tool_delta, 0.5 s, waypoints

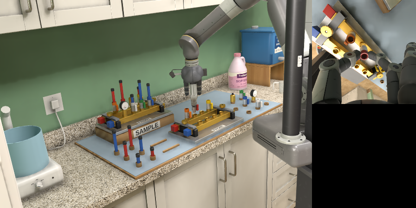R 134 480 1460, 1 100 8, 8 -8 99, 14, tips 0 -19 174, 30 107 171, 0 18 177, -30 106 172. Camera 1502, -3 31 95, 100 9 0

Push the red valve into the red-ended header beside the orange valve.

R500499518503497500486t500529486i500501499m500456473r500503498
